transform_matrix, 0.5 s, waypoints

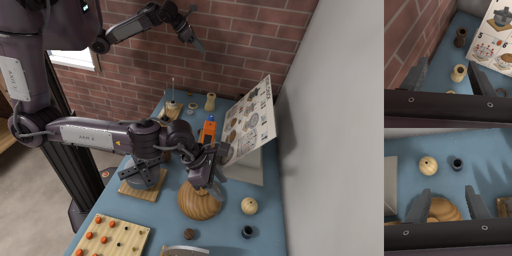R 502 -409 176, 58 -21 -79, -34 -94 0, 50. L 524 241 320, 74 0 -67, 0 -100 0, 60. Base. Camera 349 -702 680, 13 73 -67, 99 -11 8
right matrix: 0.741 -0.343 0.577 0.502 -0.269 -0.939 -0.213 -0.409 0.615 0.003 -0.788 0.176; gripper: 0.050
left matrix: 0.670 -0.004 0.742 0.524 -0.001 -1.000 -0.005 0.241 0.742 0.002 -0.670 0.320; gripper: 0.060
base: 0.000 0.000 0.000

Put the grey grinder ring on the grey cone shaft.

right matrix: 0.743 -0.343 0.575 0.503 -0.270 -0.939 -0.211 -0.411 0.612 0.002 -0.791 0.175
left matrix: 0.672 -0.003 0.741 0.525 -0.001 -1.000 -0.003 0.239 0.741 0.001 -0.672 0.319
base: 0.056 -0.052 0.000
